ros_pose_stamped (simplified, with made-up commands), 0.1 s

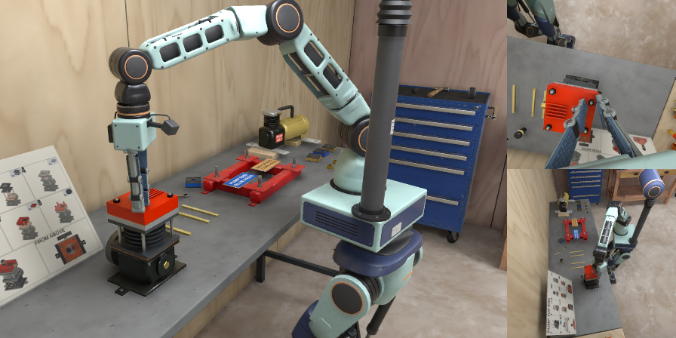R 256 531 221, 0 0 -100, -62 78 0, 23. Base. Camera -493 1010 605, 63 -70 -34, -74 -67 2
pose: {position: {x: 0.2558, y: 0.5309, z: 0.2215}, orientation: {x: 0.330, y: -0.944, z: 0.000, w: 0.000}}
gripper: {position: 0.0230}
base: {forward: 0.0000, left: 0.0000, turn_left: 0.000}

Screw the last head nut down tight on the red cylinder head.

pose: {position: {x: 0.2560, y: 0.5309, z: 0.2205}, orientation: {x: 0.551, y: -0.835, z: 0.000, w: 0.001}}
base: {forward: -0.0002, left: 0.0001, turn_left: 0.000}
